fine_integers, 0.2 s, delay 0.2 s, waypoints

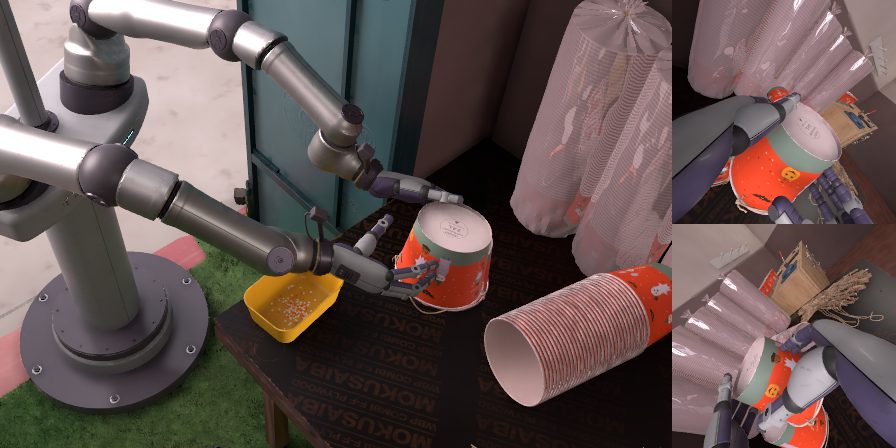R 818 -60 272, 47 87 -16, 85 -49 -19, 106, tips 17 -12 136, 27 106 140, 5 116 138, -18 116 134. L 847 -5 257, 65 -68 -35, -68 -72 13, 27, tips 75 -97 95, 31 -136 125, 5 -144 134, -20 -135 128. Camera 949 -874 1284, -20 61 -76, 93 37 5
81831,-6029,27227,-17578,-8266,-13241,10560,1698,-1206,13574,2744,10550,13952,550,11576,13813,-1761,11571,13396,84693,-494,25679,20999,-7288,13816,2700,7543,-9664,9546,3074,-13598,12526,550,-14429,13356,-1952,-13541,12806

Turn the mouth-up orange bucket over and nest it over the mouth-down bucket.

81580,-4779,26826,-17011,-8069,-13512,10344,1689,-1240,13600,2684,9944,14058,550,11587,13813,-1744,11580,13421,84627,-183,25347,21132,-7972,13949,1203,7564,-9661,9552,2979,-12731,13080,550,-14433,13352,-1949,-13415,12817
